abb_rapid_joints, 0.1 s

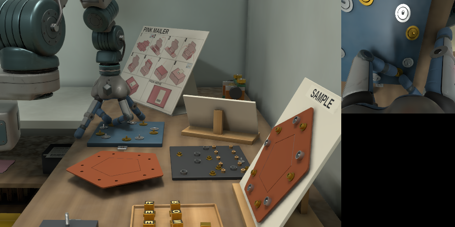R joints 33 -79 36 117 1 27 -67, 443 155 2, 1 -1 -100, -38 93 -1, 12, tips 0 -16 127, 119 0 143, 0 16 128, -119 0 142. Torso joints 580. Base. Camera 81 -976 358, 42 87 -26, 90 -44 0
MoveAbsJ [33.4,-79.1,36.1,116.6,0.5,27.3,-66.8], vmax, fine, tool0;
g_MoveTo 12.3;
Set_thumb [0.0,-15.7,127.4];
Set_index [118.8,0.0,142.8];
Set_middle [0.0,15.6,127.9];
Set_ring [-119.3,0.0,142.5];
Set_torso [579.6];
Set_base [0.0,0.0,0.0];

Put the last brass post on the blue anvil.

MoveAbsJ [33.4,-79.1,35.9,116.6,0.6,27.5,-66.8], vmax, fine, tool0;
g_MoveTo 13.7;
Set_thumb [0.0,-16.3,127.4];
Set_index [122.4,0.0,139.3];
Set_middle [0.0,16.5,127.9];
Set_ring [-122.9,0.0,139.4];
